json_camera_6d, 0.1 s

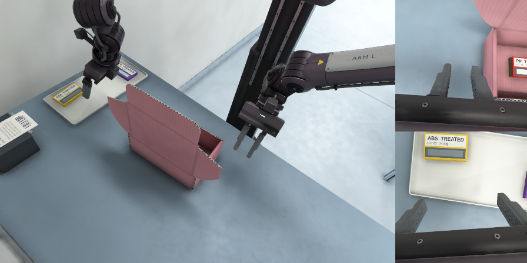R -316 -154 858, -43 42 80, 41 -70 59, 109. L 126 49 734, -45 86 25, -83 -50 24, 30. Base. Camera 732, 13 -59 -79
{"right": {"position": [-0.316, -0.154, 0.858], "rotation": [-0.805, -0.580, -0.125, 0.409, -0.695, 0.591], "gripper": 0.109}, "left": {"position": [0.126, 0.049, 0.734], "rotation": [-0.326, 0.101, -0.940, -0.834, -0.499, 0.236], "gripper": 0.030}, "base": [0.000, 0.000, 0.000]}

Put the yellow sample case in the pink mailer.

{"right": {"position": [-0.376, -0.161, 0.870], "rotation": [-0.765, -0.639, -0.083, 0.486, -0.657, 0.576], "gripper": 0.109}, "left": {"position": [0.126, 0.049, 0.734], "rotation": [-0.326, 0.101, -0.940, -0.834, -0.500, 0.235], "gripper": 0.030}, "base": [0.000, 0.000, 0.000]}
